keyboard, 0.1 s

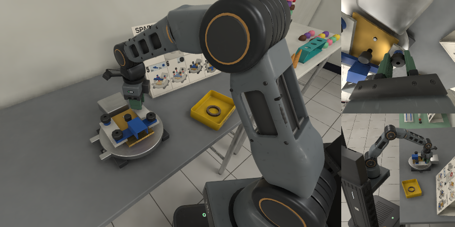R -112 432 480, 0 100 0, 12 0 99, 30. Base. Camera 529, 1 71 70, 100 -2 0

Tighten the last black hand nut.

> z15
